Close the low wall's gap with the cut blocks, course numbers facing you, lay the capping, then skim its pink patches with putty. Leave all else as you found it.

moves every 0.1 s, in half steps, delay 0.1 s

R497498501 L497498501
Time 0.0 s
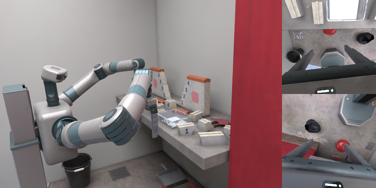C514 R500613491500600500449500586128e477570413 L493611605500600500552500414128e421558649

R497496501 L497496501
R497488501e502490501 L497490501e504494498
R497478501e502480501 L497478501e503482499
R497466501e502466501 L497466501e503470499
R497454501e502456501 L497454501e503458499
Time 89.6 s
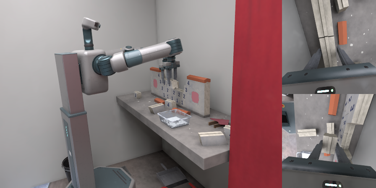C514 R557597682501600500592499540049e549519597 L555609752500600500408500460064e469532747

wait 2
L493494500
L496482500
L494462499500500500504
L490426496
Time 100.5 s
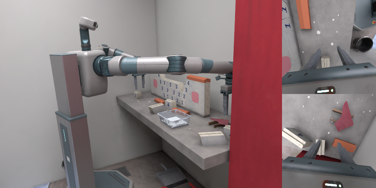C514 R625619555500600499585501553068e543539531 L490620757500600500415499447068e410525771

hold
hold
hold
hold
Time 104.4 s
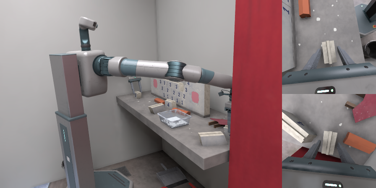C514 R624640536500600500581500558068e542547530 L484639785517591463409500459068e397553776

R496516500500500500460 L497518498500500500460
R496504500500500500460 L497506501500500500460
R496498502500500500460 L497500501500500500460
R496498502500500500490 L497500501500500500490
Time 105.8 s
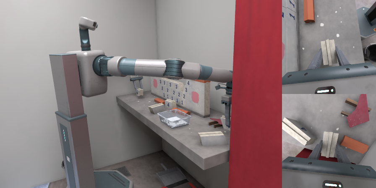C514 R620629543500600500582500557049e539543525 L490633777518591464411500455049e399550775

R424438655502508501500e494478491 L610452378498478499500
R418442661502508501500e503478507 L611452376498478499500
R418444661502510501500 L609450375499478497500
R415444662502510501500 L606452375501478498500
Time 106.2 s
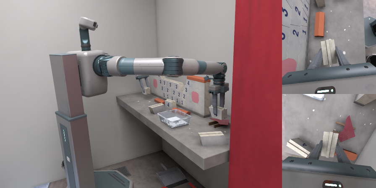C514 R609619567500600500585500553049e537540521 L508626759522591466417499445049e409544772

R417444663502510501500 L602454382499480497500
R416444664502510501500 L582462403498482499500
R418444665502510501500e541474570 L561472429
R418444665502508501500e543470579 L533482459500492500500
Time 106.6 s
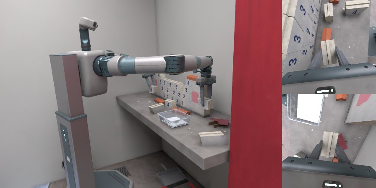C514 R597611591501600500587499549049e539537526 L523620742526591468423500436049e421539767

R418444665502508501500e544462589 L514488481
R417444663500508500500
R417444663500510500500 L499496497
R418444661499510502500
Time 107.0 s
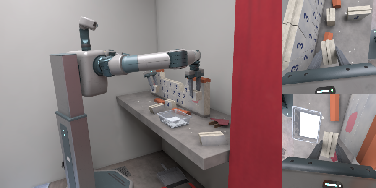C514 R585603616501600500589500545049e545532537 L526619739526591469424500434049e425537764

R418444661502510501500
R418444661502508501500e532458633
R418444661502508501500e526456639
R418444661502510501500e519454647
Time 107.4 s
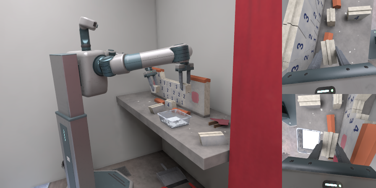C514 R573596640500600500592500540049e551526555 L527619739526591469424500434049e425537764

R418444661500510500500
R418444661500510500500
R418444661501508498500
R418444661501508498500
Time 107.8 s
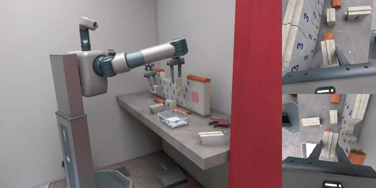C514 R561587665500600499594500535049e553519577 L527619739526591469424500434049e425537764

R420444662503510499500e475460664
R428444665502510501500
R441446666502510501500
R480452664501508498500
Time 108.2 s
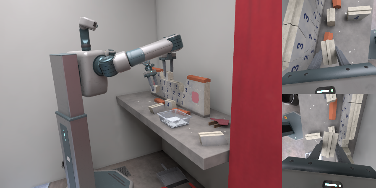C514 R550579689499600500595501531049e550513601 L527619739526591469424500434049e425537764

R522458658501506498500
R562470631
R588480600
R599490572502502497500
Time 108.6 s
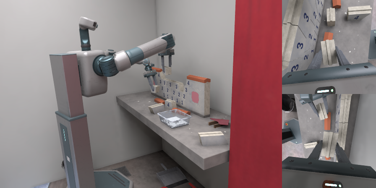C514 R552574713499600499596501528049e542511626 L526619739527591469424500434049e425537764

R591492547
R571496530
R544496513
R524498503501500498500
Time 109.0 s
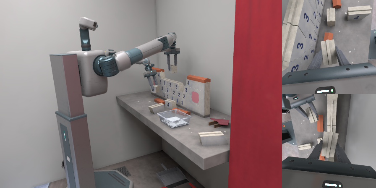C514 R565573722499600500596501527049e534515641 L526619739526591469424500434049e425537764

R509498496
hold
hold
hold
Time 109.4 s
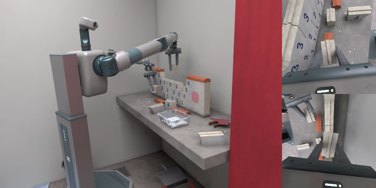C514 R567573722500600500596500527049e532515644 L526619739527591469424500434049e425537764

hold
hold
R497498493 L498496496
R496498491
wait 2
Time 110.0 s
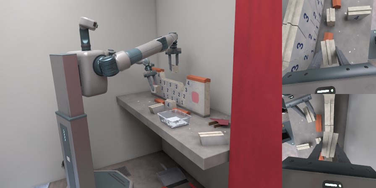C514 R567573722500600500596500527049e533515644 L526619739527591469424500434049e425537764

hold
R498498496
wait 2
B502502504
B509508518
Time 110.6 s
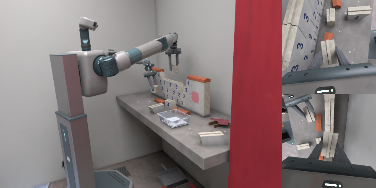C514 R567573722500600500596500527049e533515643 L526618739527591469424500434049e425537764

B517517535
B523523547
B522524546
B516517534
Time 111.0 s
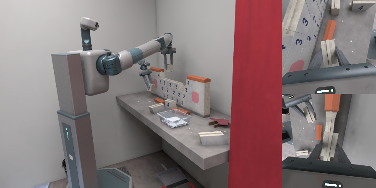C514 R556573749499600500593500536049e530516663 L514619762529591472432500427049e413537774

hold
hold
hold
hold
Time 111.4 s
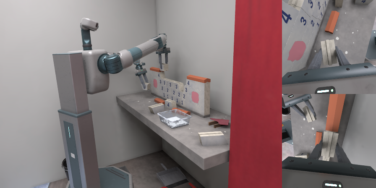C514 R550573759500600500591500540049e528515676 L507618770531591473435500424049e403537782

L496504510
hold
hold
hold
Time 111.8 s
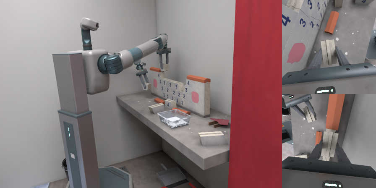C514 R550574760500600500592500540049e528516677 L508619771531591473435499424049e404537781

hold
hold
hold
hold
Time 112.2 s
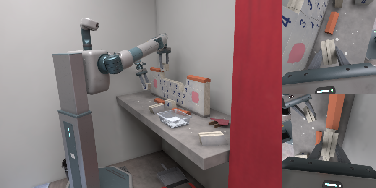C514 R551573759500600500592500540049e528515676 L508618770531591473435500424049e404537781

hold
hold
R499512497
R501532498
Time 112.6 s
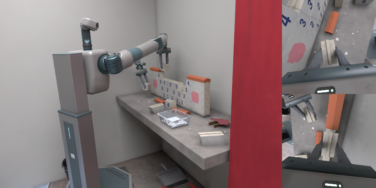C514 R551573759500600500592500540049e528515676 L508619770531591473435500424049e404537781

R501564498
R501586498
R498590499
R498580499
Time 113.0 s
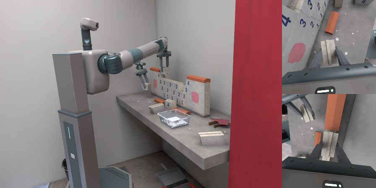C514 R551583760500600500592500540049e529519676 L508618770531591473435500424049e404537781

R496560500
R495542497
R497524498
R498512496500500500515
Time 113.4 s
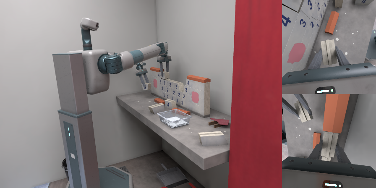C514 R551593760500600500592500540049e531525676 L508618770531591473435500424049e404537781

R498504496
hold
hold
hold
hold
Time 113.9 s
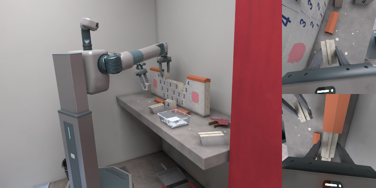C514 R551594760500600500592500540064e531526676 L508618770531591473435500424049e404537781

R498494496
R498478496
R498456496501502498504
R497418486501506498500
R497388470500512500500
R502386433500530500500
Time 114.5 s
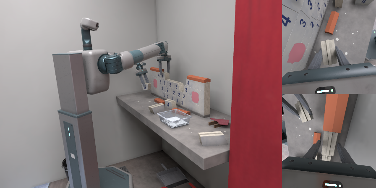C514 R551589760500600500592500539068e531524676 L508619770531591473435500424049e404537781

R505406394500546500500 L498494496
R506440358500564500500 L503482488
R510468334500574500500 L509464478
R508486321499580502500e579476328 L519428455
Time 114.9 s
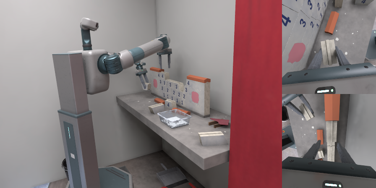C514 R552574748501600500598499521068e539514662 L508618770531591473435500424049e404537781

R507496316501584503500e568480323 L528396437
R506498313501586503500 L534368422
R506500313501586503500 L534360415
R506500313498586503500 L530376426
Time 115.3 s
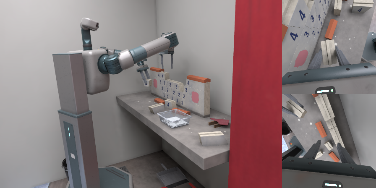C514 R554572721501600501598499479068e551509635 L512606762531591473435500424049e406529779

R505502315498586503500 L523404441
R510506318498582503500 L512442465
R516514319499580502500 L506468483
R529530325499570502500e498536338
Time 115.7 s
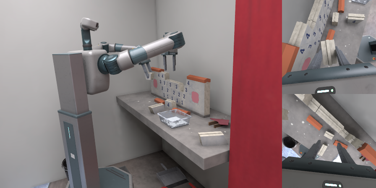C514 R556572693500600501579500438068e555510607 L516589752531591474435500424049e410519775

R543544333499560502500
R561564347499546502500
R574580362497534501500
R584592378497522501500
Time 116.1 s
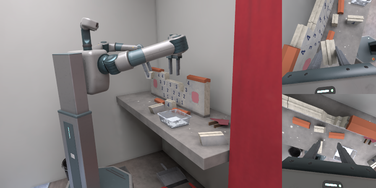C514 R562578668500600501554501416068e555517582 L517588752531591473435500424049e411518775

R586594393
R575582415498506499500
R556562436
R532538461
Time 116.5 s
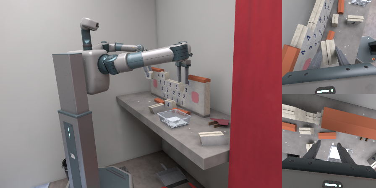C514 R575592651499600500545501411068e553527568 L517588752531591473435500424049e411518775

R515516479
hold
R499500497
hold
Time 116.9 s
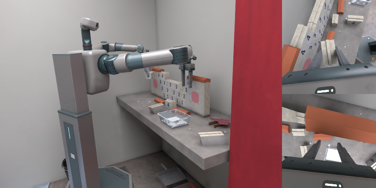C514 R580597646500600500545500411068e552530565 L517588752531591473435500424049e411518775

hold
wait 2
R496496502
L496498500
R498494503
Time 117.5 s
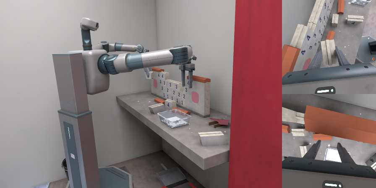C514 R580597646500600500545500411068e552530565 L517588752531591473435500424049e411518775

hold
R497496501
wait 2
B500500497
B500500487
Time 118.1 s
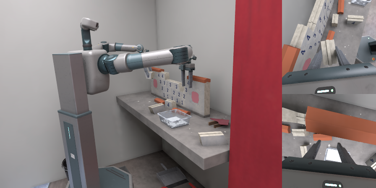C514 R580597646500600500545500411068e552530565 L517588752531591473435500424049e411518775

B500500471
B501500455
B501499442
B501499433
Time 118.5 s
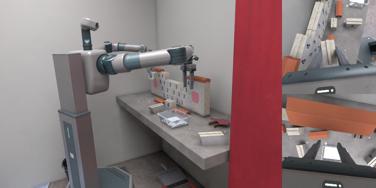C514 R581597633500600500538500408068e547530554 L525588743529591471429500429049e422518774

B500499428
B500500427
B500500430
B501500437
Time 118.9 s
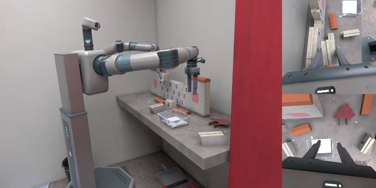C514 R578597595500600500519500402068e529530525 L546588714522591466416500445049e450518765

B501500449
B501500463
B500500479
hold
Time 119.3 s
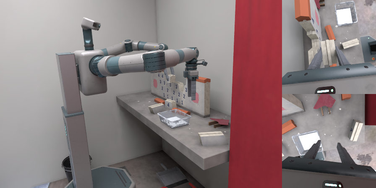C514 R571597568500600500504500400068e512530506 L557588690517592463409500458049e471518756

hold
R496496502
hold
hold
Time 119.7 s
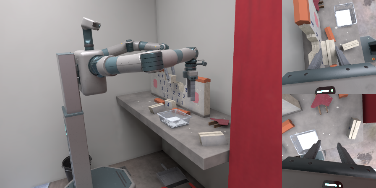C514 R570597566500600500502500400068e510529505 L558588689516591463409500460049e472518755

R503506488 L510498499
R509518475 L526496500
R521538447 L556498497
R533560421 L584498494
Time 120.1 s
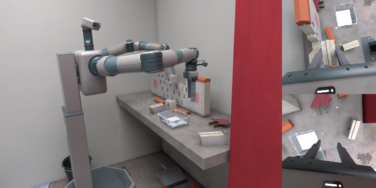C514 R570598565500600500502500400068e510530504 L559588688516591463408500460049e473519754

R544576400 L604500492
R550586387 L611498492
R551588381 L594498493
R550590378 L569496496
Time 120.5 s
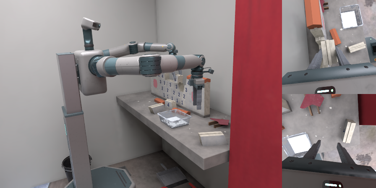C514 R577608552499600500502500400068e507534502 L574588687515591462408499460049e482523741

R549588380499502497500e512522507 L540496499
R548584386e519518514
R540568407
R530550429
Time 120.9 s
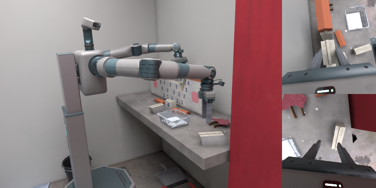C514 R585622534499600501502501400068e507538501 L583588687516591463409499460049e488526730

R517528458
R507514478
hold
hold
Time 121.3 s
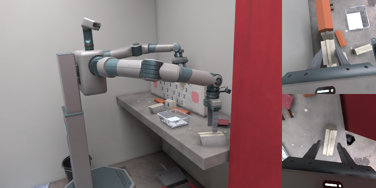C514 R589629525500600500502500400068e509539503 L583588687516591463409500460049e488527729

hold
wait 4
L493498503
hold
hold
